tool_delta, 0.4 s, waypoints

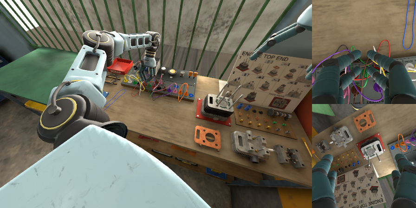R 354 172 271, 0 100 0, -74 0 68, 112, tips 19 -66 131, 19 66 131, -19 66 131, -19 -66 131. L -62 452 522, -19 89 -41, -91 0 42, 9, tips 18 13 131, 19 -13 131, -19 -13 131, -19 13 131. Base. Head 43 54. Camera 1398, 0 81 59, 100 0 0

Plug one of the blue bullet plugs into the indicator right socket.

R500500500500500500500 L622604582489544515501t500500500i500500500m500500500r500500500 B500500500
